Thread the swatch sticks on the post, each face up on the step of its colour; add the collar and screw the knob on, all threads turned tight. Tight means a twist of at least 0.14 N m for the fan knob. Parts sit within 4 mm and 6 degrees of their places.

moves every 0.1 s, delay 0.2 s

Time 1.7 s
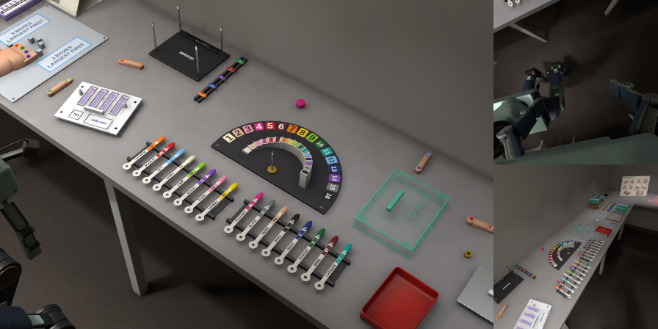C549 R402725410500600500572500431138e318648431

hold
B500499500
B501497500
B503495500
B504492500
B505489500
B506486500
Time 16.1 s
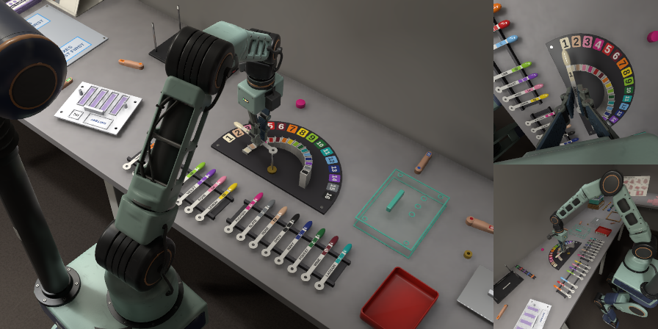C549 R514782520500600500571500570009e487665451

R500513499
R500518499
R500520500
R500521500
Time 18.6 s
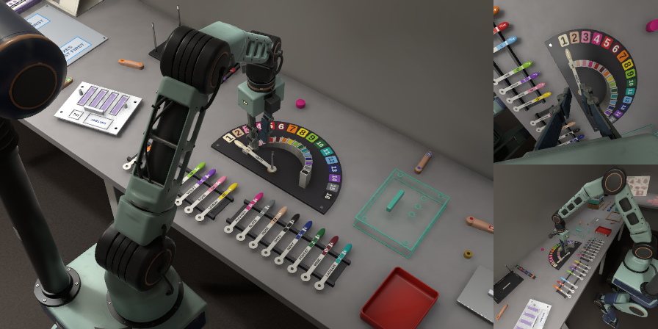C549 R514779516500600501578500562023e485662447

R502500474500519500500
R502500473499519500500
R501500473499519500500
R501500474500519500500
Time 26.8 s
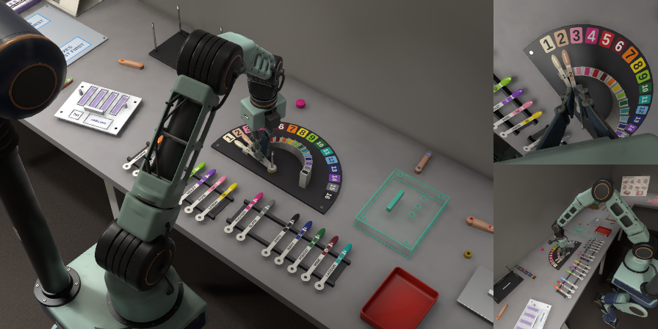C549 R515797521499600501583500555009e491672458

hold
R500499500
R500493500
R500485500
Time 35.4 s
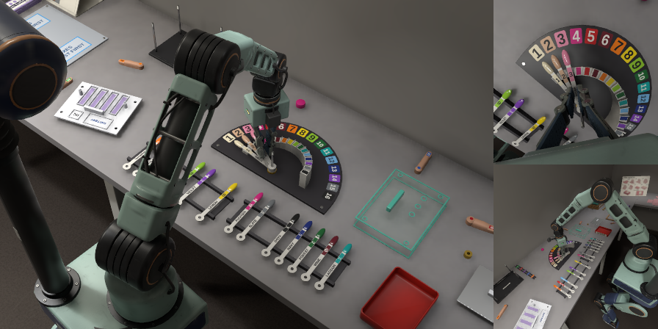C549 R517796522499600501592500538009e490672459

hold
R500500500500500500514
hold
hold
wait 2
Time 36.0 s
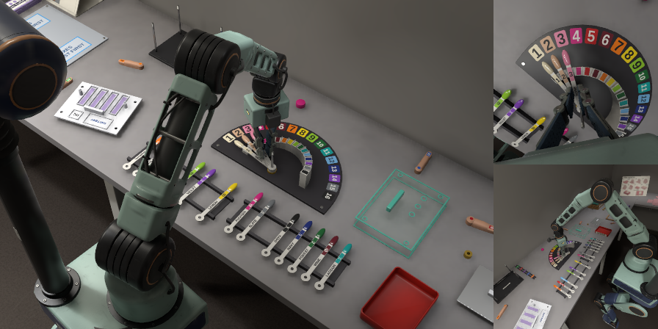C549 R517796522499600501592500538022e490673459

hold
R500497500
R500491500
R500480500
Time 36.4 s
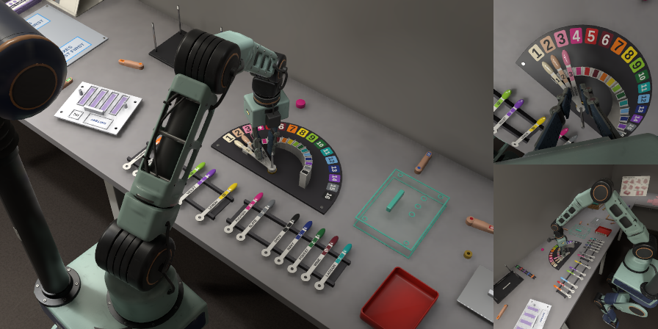C549 R517796522499600501592500538023e490673459

R500469500
R499464495500503500500
R495467485500509500500
R493477477500514501500
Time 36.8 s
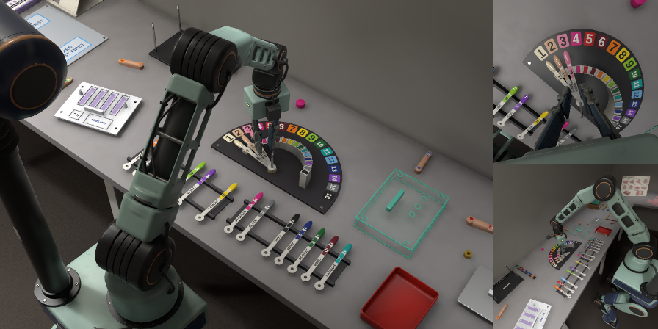C549 R518788522500600501592500538023e488669456

R492489473499517501500
R492497472499518500500
R490500472500518500500
R490500471500517500500
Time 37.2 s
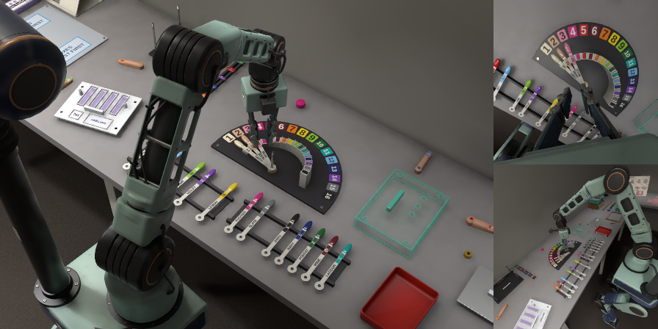C549 R515778513499600501598500520023e482661447

R492500471499517501500
R492500471499518501500
R491501471500518500500
R490503471500518500500
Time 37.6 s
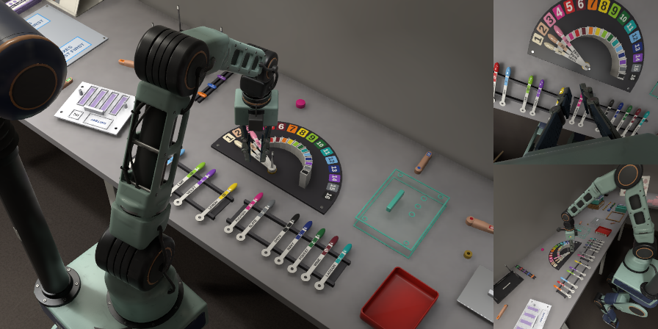C549 R511778501500600501600500493023e477655439

R491504471499517500500
R492507472499517500500
R491510471499518501500
R491516473500517501500
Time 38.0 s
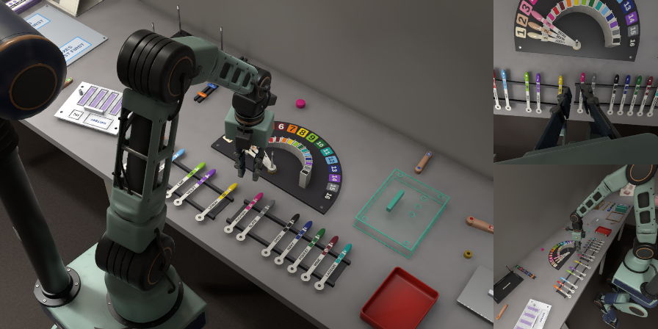C549 R507779488500600501594500467023e472652431

R493522477500514500500
R496523484499509500500
R498519492499504500500
R500512498
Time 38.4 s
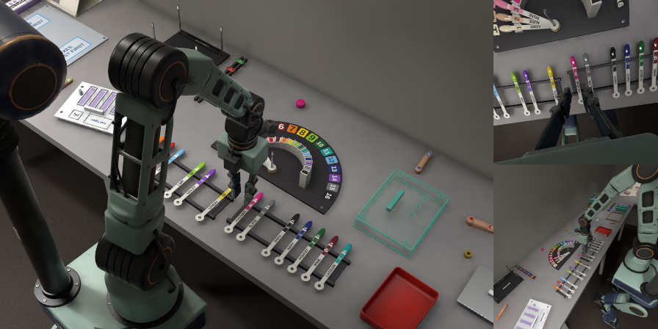C549 R503786476500600501583501444023e471650428

hold
hold
hold
hold
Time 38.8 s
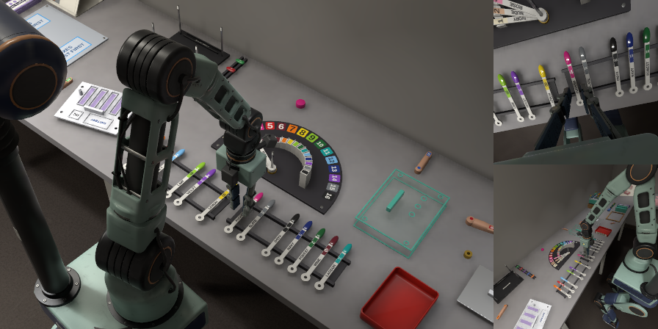C549 R503792474500600501581501441023e473652431

R500503500
R500508500
R500514500
R500517500
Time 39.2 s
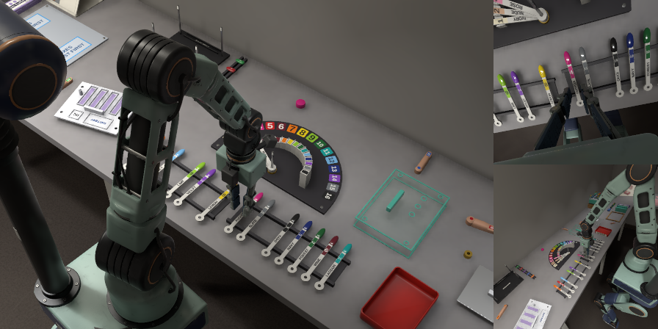C549 R503792474500600501581501441023e473652431

R500514500
R500509500
R499505500
hold
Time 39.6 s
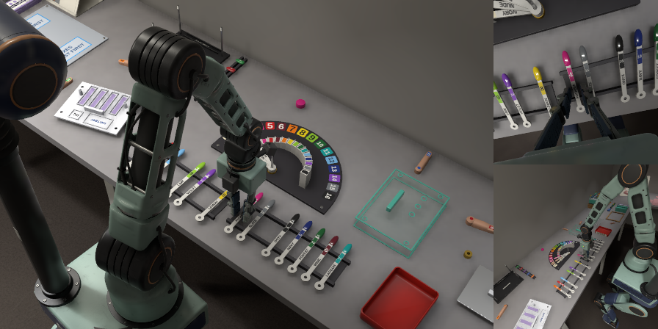C549 R503799475499600501581501441023e476655437

hold
R500499499500501500477
hold
R500500500500500500500
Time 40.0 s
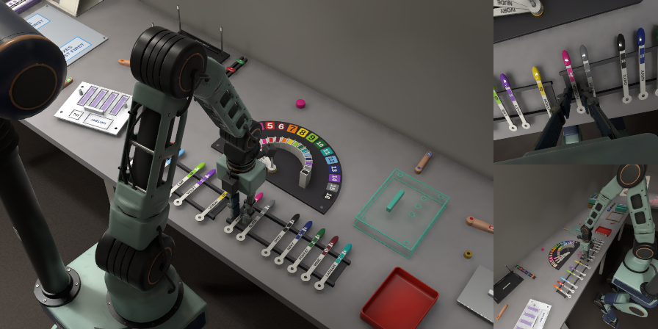C549 R503800475499600501581501441023e476655437

hold
hold
hold
R500499500
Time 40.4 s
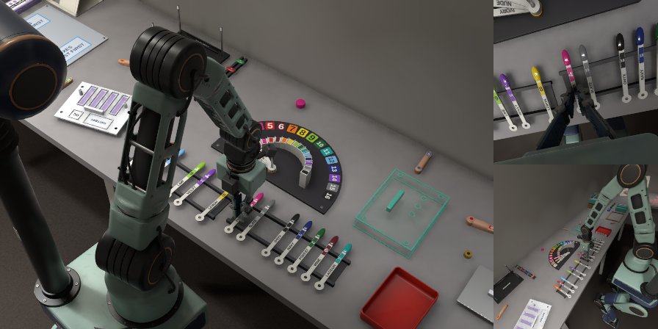C549 R503799474500600501581501441009e476655437

R500494500
R500487501
R501475504500498500500
R502464508500496500500
R506460517500492500500
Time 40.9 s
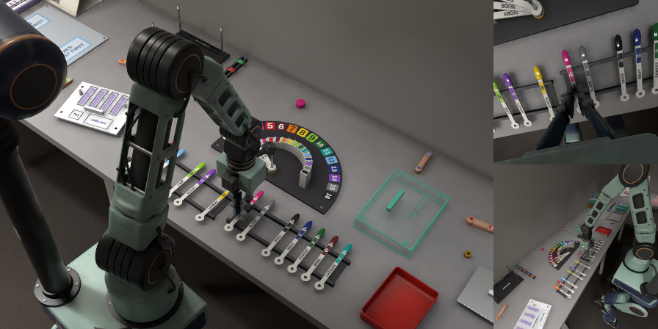C549 R503797475500600501581501441009e475654435

R509465526500487501500
R512474534499484501500
R513485536500483500500
R513494538500482500500
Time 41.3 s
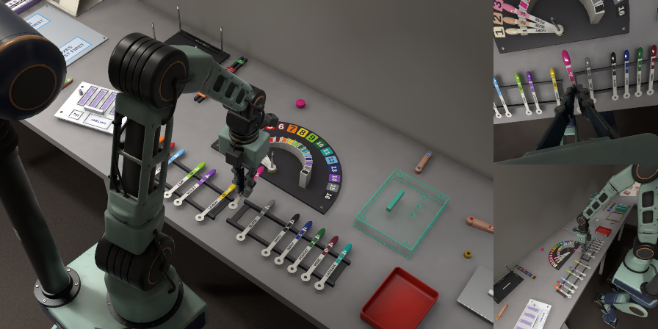C549 R505780482500600501587501452009e471650428

R513499537500482500500
R514501537501482499500
R514501537501482499500
R513501537501482500500
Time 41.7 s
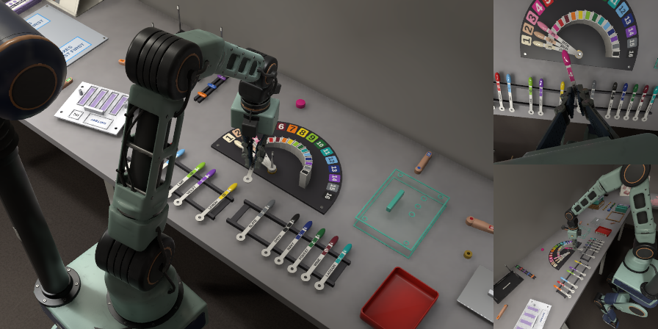C549 R511776498499600500597501476009e476654437

R512503537501482500500
R512505533501483500500
R510506529501485499500
R507508520500490499500
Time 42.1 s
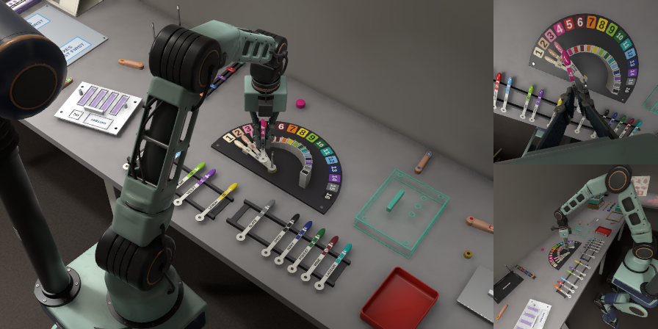C549 R517777516499600500600501507009e484663450

R503508511500495500500
R501506504
R501502501501500500500
hold
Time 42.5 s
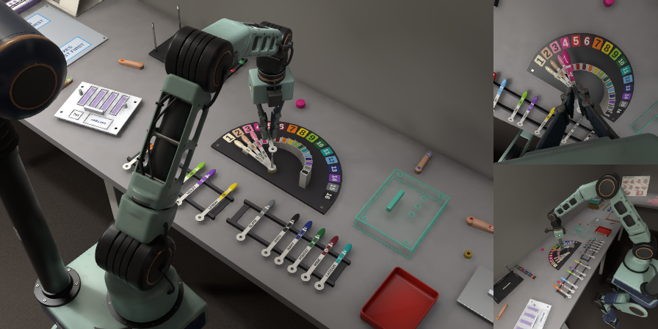C549 R520780523499600500598501520009e487668454

hold
R500502499
R500505499
R500508500
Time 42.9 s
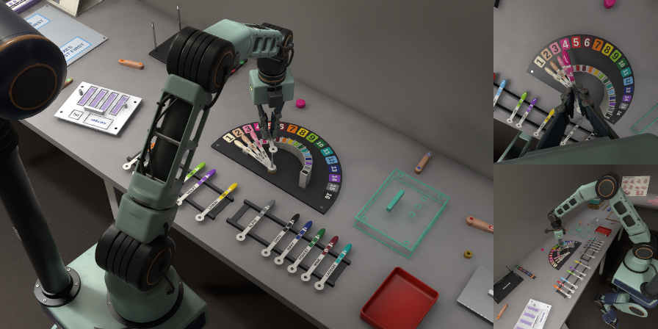C549 R520780523499600501598501520009e487668454

R500509500
R500510500
R500511500
R500514500
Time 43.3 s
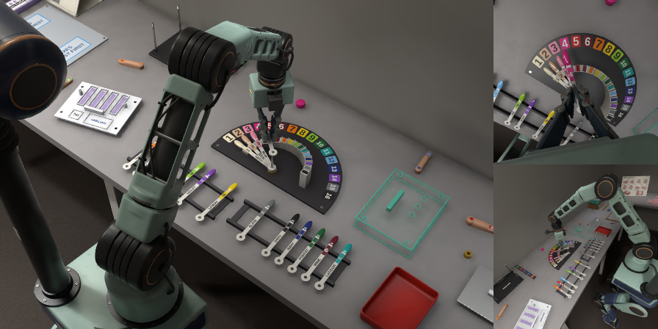C549 R520784523499600500598501520009e488669456

R500518499e500505507
R500519500
R500517500
R500512500
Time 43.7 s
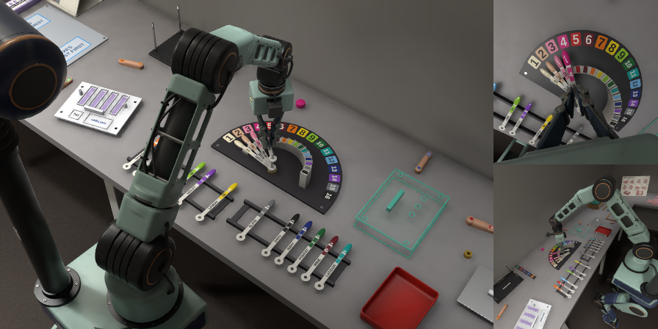C549 R520790523499600501598501520009e489671458

R500507499
hold
hold
R500500500
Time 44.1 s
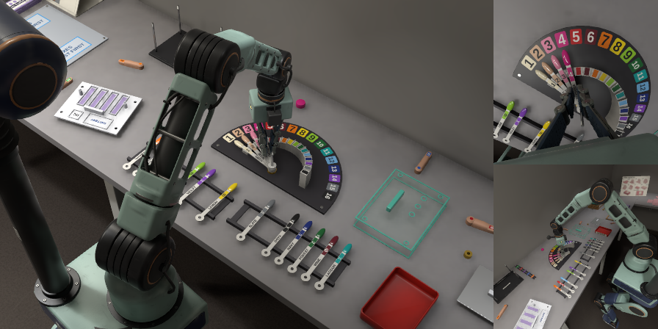C549 R520795523499600500598501520009e489673460

hold
R500500500500500500514
hold
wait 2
R500499500
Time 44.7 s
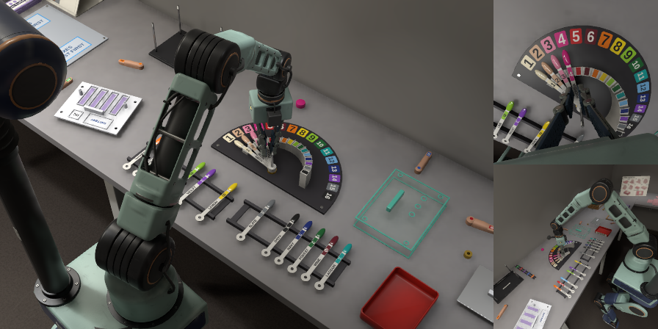C549 R520795523499600501598501520018e490673460

R500494500
R500485501
R500472501
R496462500500501500500
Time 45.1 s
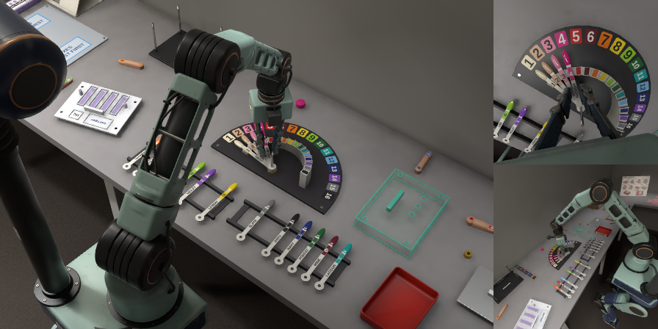C549 R520794523499600500598501520023e489673460

R480466498500506500500
R462475497500512500500
R452488496500516500500
R447496496500518500500
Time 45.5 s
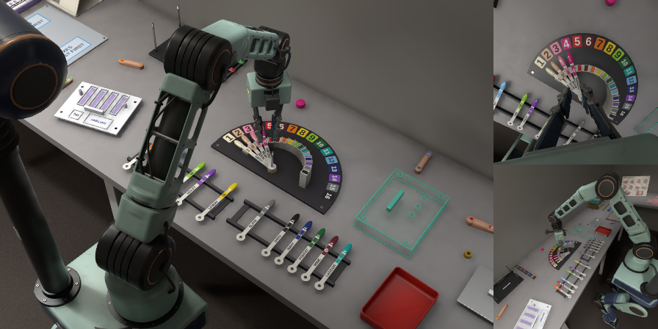C549 R516781523499600501599501516023e485666454

R446500496499518500500
R446500496499518501500
R446500495500519501500
R447500495500518501500
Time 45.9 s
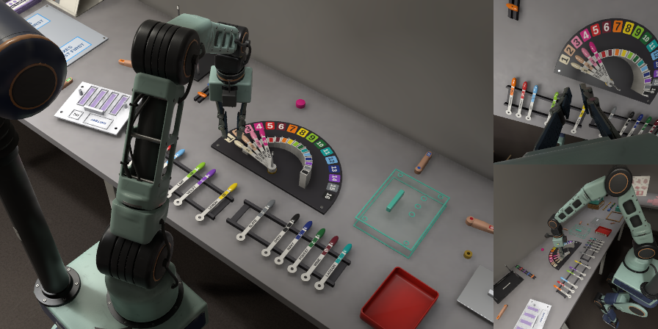C549 R494778521500600501600500491023e472660450

R446501495500518501500
R446503495500519501500
R446507496500519500500
R450512496500517500500
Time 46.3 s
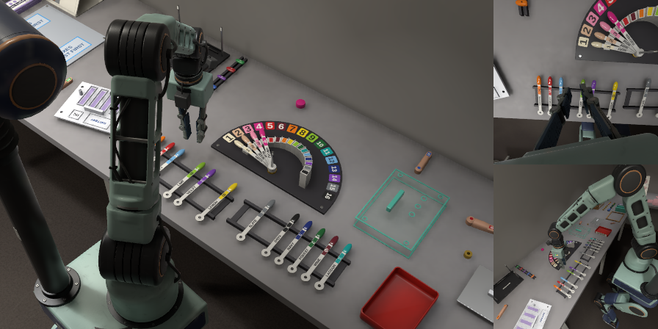C549 R470778519500600501593501464023e462657448

R458521496499514501500
R469527497500511501500
R483525499500506501500
R495516499
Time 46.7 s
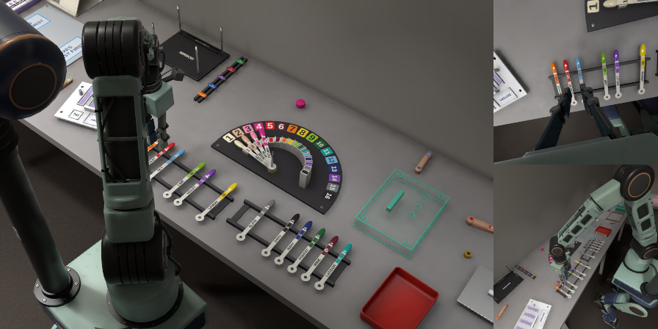C549 R448783517500600501581500441023e453658449

R500508499
hold
hold
hold
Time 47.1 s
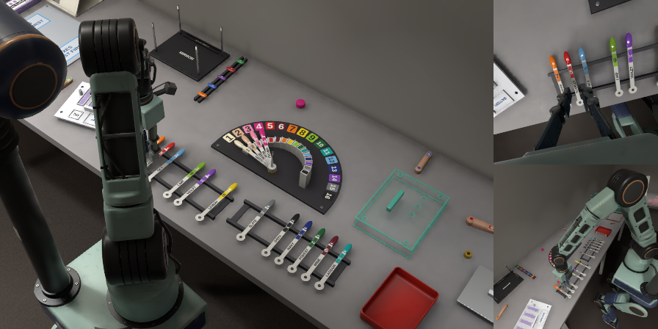C549 R444791516499600501578501437023e451661454

R500503500
R500508500
R500514500
R500517501
R500514501
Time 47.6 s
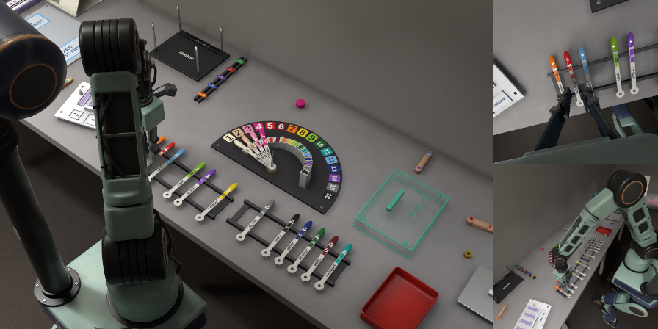C549 R444794516499600500578501437023e451662456

R500509500
R500504500
hold
hold
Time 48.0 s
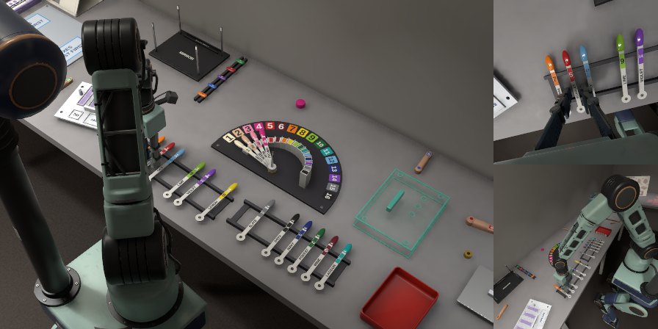C549 R444799517499600501578501437023e451664458

R500500500500501500477
hold
hold
hold
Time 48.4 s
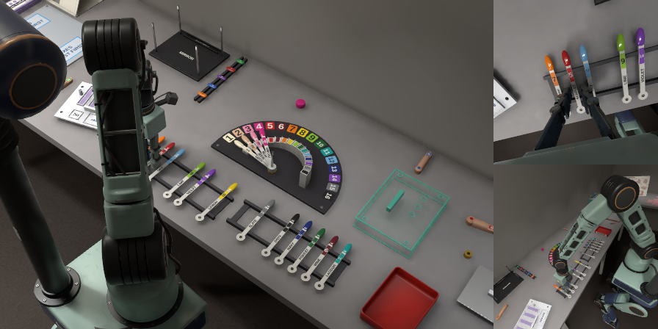C549 R444799517499600501577501436017e450664458

hold
hold
R500499500
R500494500
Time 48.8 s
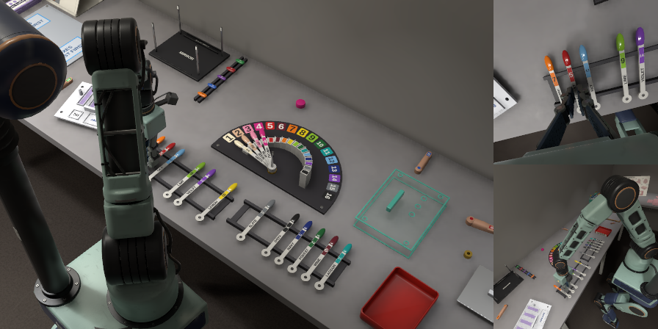C549 R444799517499600501577501436009e450664458

R500486500
R503473500500499500500
R508464501500497500500
R519461502500495500500
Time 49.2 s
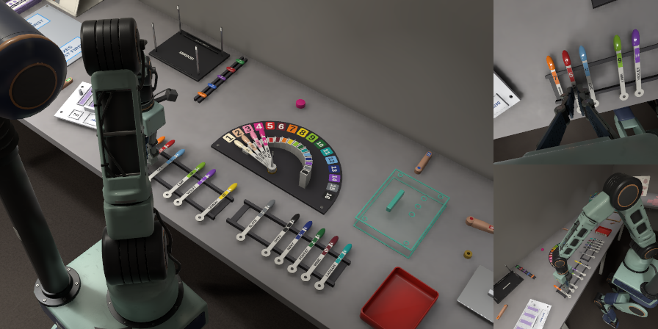C549 R444795517499600501577501436009e451663457

R531464503499492500500
R542474504499490500500
R549485505500488500500
R552495504500487500500
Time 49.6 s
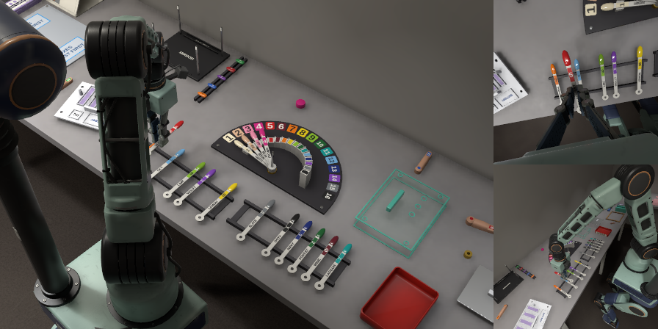C549 R454779518499600501583501444009e455657448

R553499504500486499500
R553501505500486499500
R552500505500487499500
R552501504500487499500
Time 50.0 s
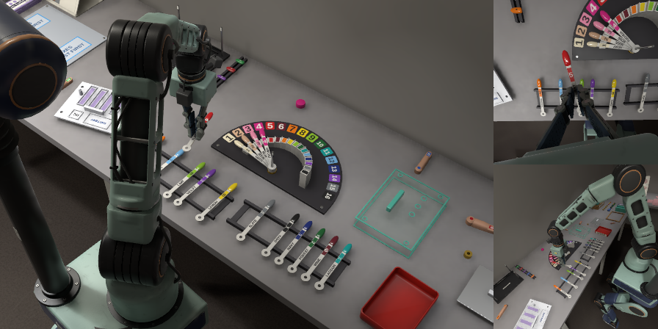C549 R477776520499600501593501462009e464657447

R552501505500486499500
R551501505500487500500
R551501505501487500500
R549504504501488499500
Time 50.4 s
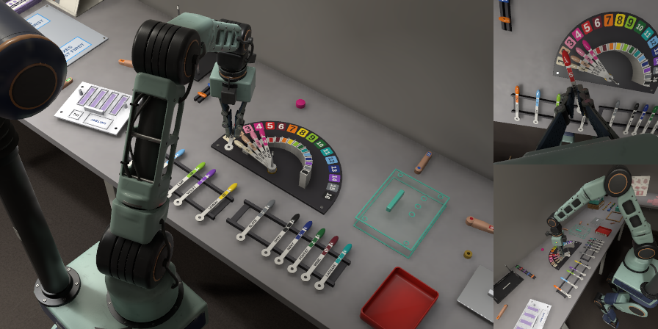C549 R500776522499600500598501482009e474661451

R542506503500489499500
R528509502500492499500
R513509501
R504505501501499499500
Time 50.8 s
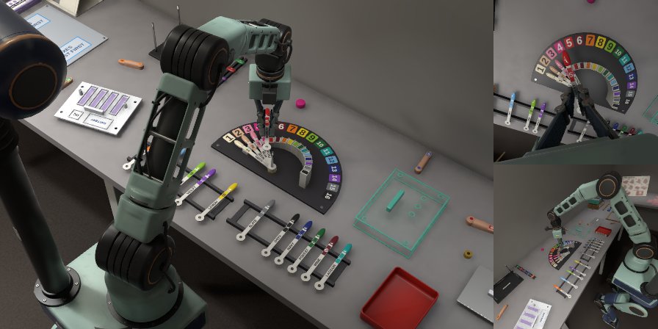C549 R520778523499600500600501499009e485666454

hold
R500500500
hold
hold
R499502500e497502503
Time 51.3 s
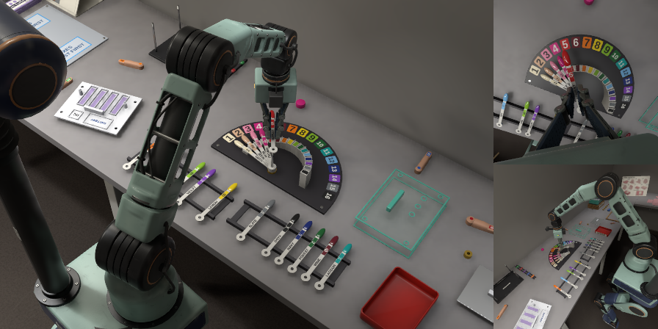C549 R522780523499600501600501501009e487668455

R499505500499499500500e498503505
R500508500e500503504
R500509501500500500500
R500509500
